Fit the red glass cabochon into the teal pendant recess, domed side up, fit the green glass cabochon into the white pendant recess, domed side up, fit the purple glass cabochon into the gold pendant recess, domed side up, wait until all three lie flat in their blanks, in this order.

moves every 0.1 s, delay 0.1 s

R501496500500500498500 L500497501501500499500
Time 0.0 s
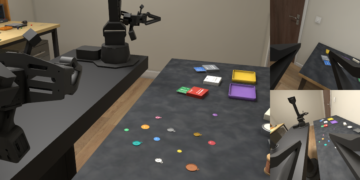C522 R470538368534527590594500465066 L533553605599508490490493401066

R507500500498500502500
R516507501495500508500
R527515501491500513500
R534520501488500516500
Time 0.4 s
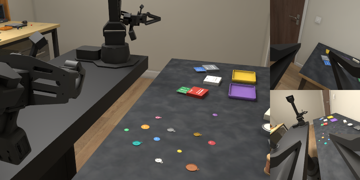C522 R473541368532533589593507464066 L533553605599508490490493401066

R538524501486501516500
R540525502485502516500
R542527504484503514500
R545529507482505513462
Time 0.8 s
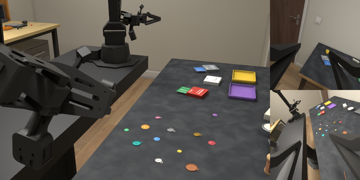C522 R484550369525552582589521460066 L533553605599508490490493401066

R549530510481506511500
R554531513481507509500
R558530518481508507500
R561528522481509504500
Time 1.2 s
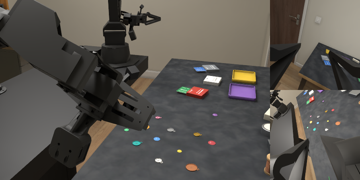C522 R499563372521571567582525448028 L533553605599508490490493401066

R563526527482509501500
R564524531484509497500
R563523534486509494500
R562521537488508492500
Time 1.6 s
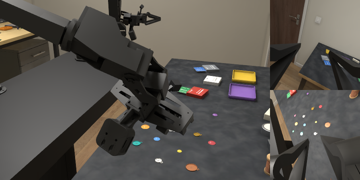C522 R518574381525583550574516435028 L533553605599508490490493401066

R559518541490507491500
R556514545492507490500
R552512547495506489500
R548511549497505488500
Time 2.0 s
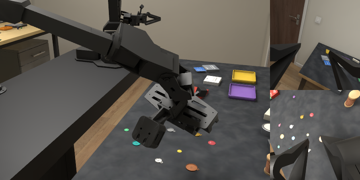C522 R534583393535585539569505428028 L533553605599508490490493401066

R543510546498503489500
R537509540499502490500
R529505532
R522501523501501494500
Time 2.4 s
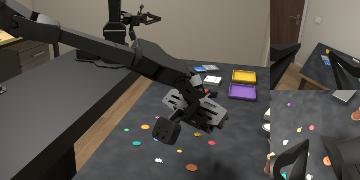C522 R545590406542583536567498426028 L533553605599508490490493401066

R516496515
R512491510501501496500
hold
hold
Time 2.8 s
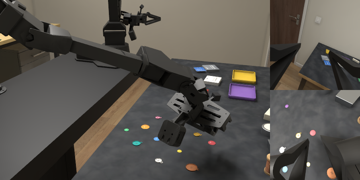C522 R548593408543583535566497425028 L533553605599508490490493401066

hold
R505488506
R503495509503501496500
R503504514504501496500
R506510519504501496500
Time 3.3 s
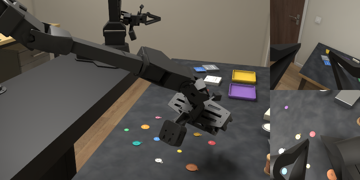C522 R549593409546582536565497424028 L533553605599508490490493401066

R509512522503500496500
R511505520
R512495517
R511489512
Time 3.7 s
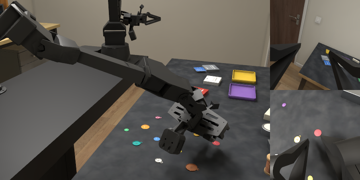C522 R549600414546581537565498424028 L533553605599508489490493401066

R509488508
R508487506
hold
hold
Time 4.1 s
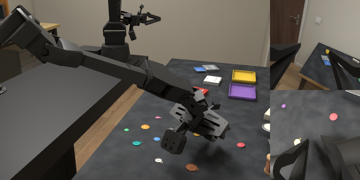C522 R550601415546581537565497424028 L533553605599508489490493401066

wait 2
R503473498502501496500
R501463491
R498459486
R500457485
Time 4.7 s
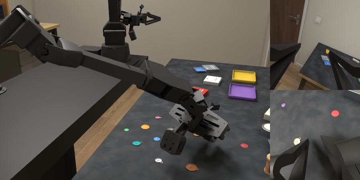C522 R549600414546581537565498424028 L533553605599508489490493401066

R502470493502501496500
R504483503502500497500
R505486509
hold
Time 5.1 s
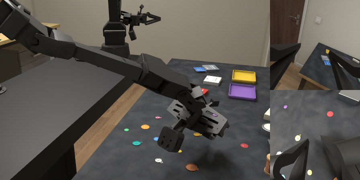C522 R548597411546581537564498423028 L533553605599508489490493401066

hold
hold
hold
R506486506
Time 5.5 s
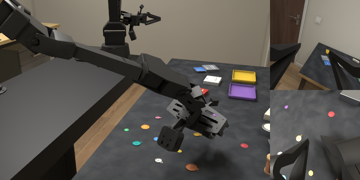C522 R548597412546581537565498424028 L533553605599508489490493401066

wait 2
R518481500503503495500
R531477494504508493500
R546478489506513491500
R555482485506515489500
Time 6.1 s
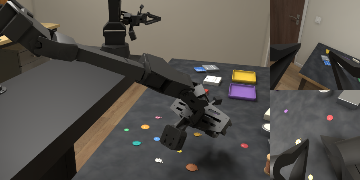C522 R554595412551578537560499420028 L533553605599508489490493401066

R555489487506514489500
R549494493504511491500
R538495499
R527494503
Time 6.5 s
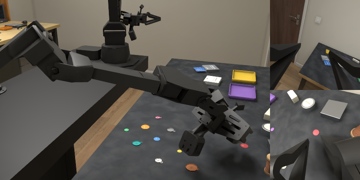C522 R568598409560573532549499413028 L533553605599508489490493401066

R518490503
hold
hold
R507483501502501496500
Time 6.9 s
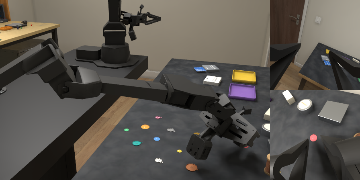C522 R570600409560573532548498413028 L533553605599508489490493401066

hold
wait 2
R505484501
R505485502
R505488508501500497500
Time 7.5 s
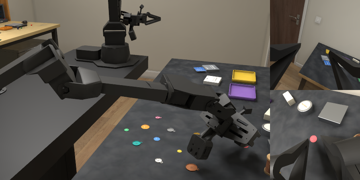C522 R571599409561572532548498412028 L533553605599508489490493401066

R506491515501499497500
R507493518
R506493518
R505490514
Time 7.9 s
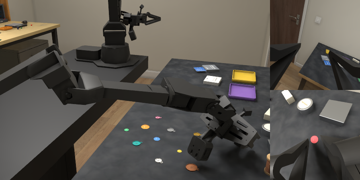C522 R571602412561573532548498413028 L533553605599508489490493401066

R505488508
R504489504
R502492503501500498500
R501493503
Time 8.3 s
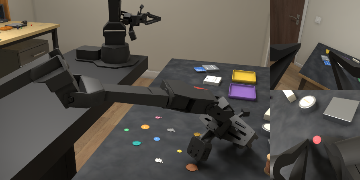C522 R572603413561572532549498413028 L533553605599508489490493401066

hold
hold
R499481501501499498500
R499473500
R500474501
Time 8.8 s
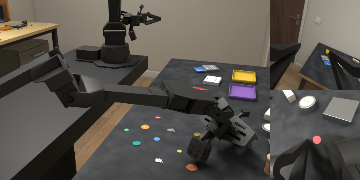C522 R571603413561572533549498413028 L533553605599508489490493401066

R505477502502500497500
R509479504
R511480504
R511483504
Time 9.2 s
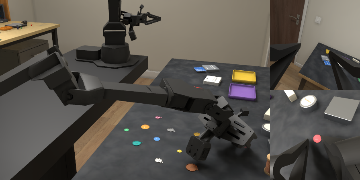C522 R571602413560572533549499413028 L533553605599508489490493401066

R508486503
R506489502501500498500
R504492501500500498500
R503492501
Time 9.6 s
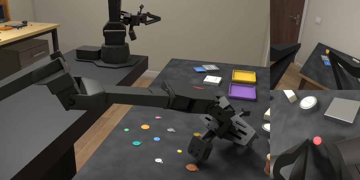C522 R572603414560573533550499413028 L533553605599508489490493401066

R503491501
hold
hold
R501480499501501498500
R501471497502501497500
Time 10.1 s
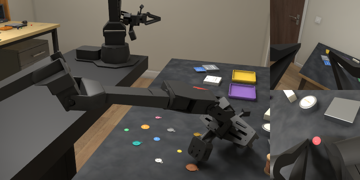C522 R572603414561572533549498413028 L533553605599508489490493401066

R503473497
R507477499
R511479500
R513481501
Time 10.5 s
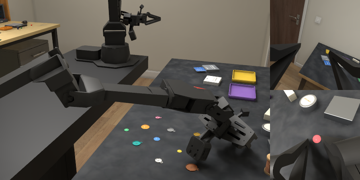C522 R571602414560573533549499413028 L533553605599508489490493401066

R511486500
R509487499
R506489498501500497500
R504491498500501498500
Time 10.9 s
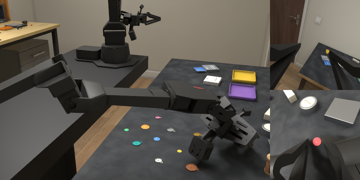C522 R572603414560573533550499413028 L533553605599508489490493401066

R504491497
hold
hold
R503491498501500499497
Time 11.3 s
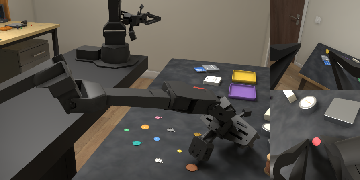C522 R572603414560573533549498413028 L533553605599508489490493401066

hold
R503491499501500499497
hold
R503491500501500499497
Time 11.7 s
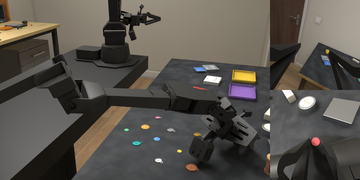C522 R572603413560573533549498413022 L533553605599508489490493401066

hold
R503491501501500498497
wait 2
R506471503501500496500
R507453504501500494500
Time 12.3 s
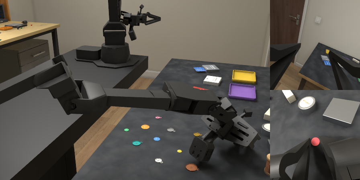C522 R573603413560573533549499413019 L533553605599508489490493401066

R501440500501499495500
R492430495500497495500
R473429492499494497500
R454438490498492499500
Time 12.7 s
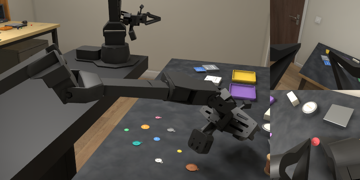C522 R569594412558574533552497415019 L533553605599508489490493401066

R440451492497490501500
R434461495497489501500
R433470496496488502500
R433477495496487502500
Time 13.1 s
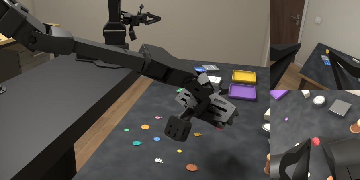C522 R548588409550579536563496422019 L533553605599508489490493401066

R432482495496487502500
R431487493496487502500
R430491496496487502500
R430494500496488502500
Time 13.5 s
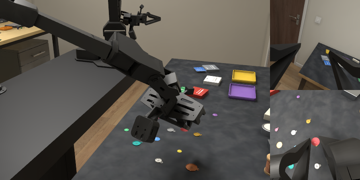C522 R526589406539584537574495433019 L533553605599508489490493401066

R434498505497489501500
R440504509497489501500
R451512513498491501500
R464518516498494501500
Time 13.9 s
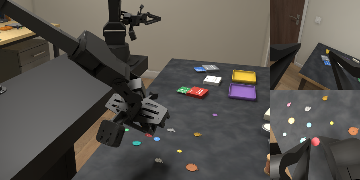C522 R505594407530588537582496442019 L533553605599508489490493401066

R483513519
R498505520501498498500
R504501514501499498500
hold
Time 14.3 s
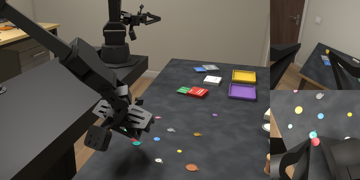C522 R500599411528589536583496445019 L533553605599508489490493401066

R508492507
hold
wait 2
R506495509502500498500
R506499511502500499500
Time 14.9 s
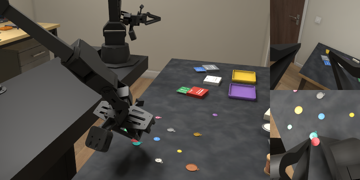C522 R501600412528589536583496445019 L533553605599508489490493401066

R507501513
R507500513
R508497512
R508494510
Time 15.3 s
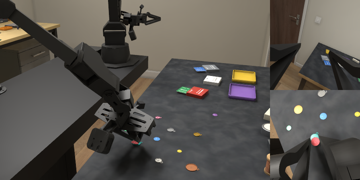C522 R501602414527589537583497445019 L533553605599508489490493401066

hold
hold
R506492506
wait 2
R507492507
R507493508501500498500
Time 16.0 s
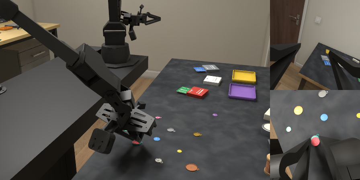C522 R501603414527589537583497445019 L533553605599508489490493401066

hold
R507492509
hold
R507491507
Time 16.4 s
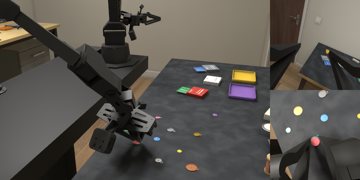C522 R502603415527589537583497445019 L533553605599508489490493401066

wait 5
R505490502
hold
hold
hold
R505490502501500497510
hold
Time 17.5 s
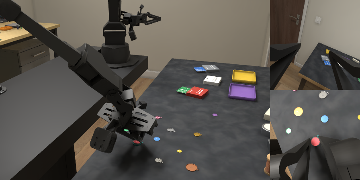C522 R502603415527589537583497445019 L533553605599508489490493401066

hold
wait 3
R505482505502500497500
R505474508503499496497
R496468511504497496500
